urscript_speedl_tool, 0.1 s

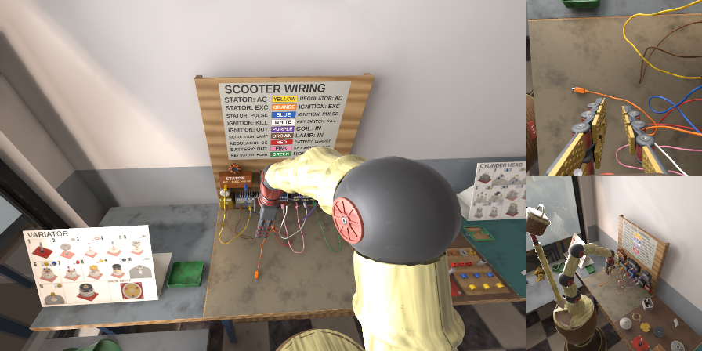R -5 677 467, -15 99 0, -6 -1 100, 23. Base. Camera 866, 0 65 76, 100 0 0

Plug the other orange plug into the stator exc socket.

speedl(in_tool([0.011, -0.045, 0.044, 0.15, 0.05, -0.73]), a=5)
rq_move(210)
set_base([0.000, 0.000, 0.00])
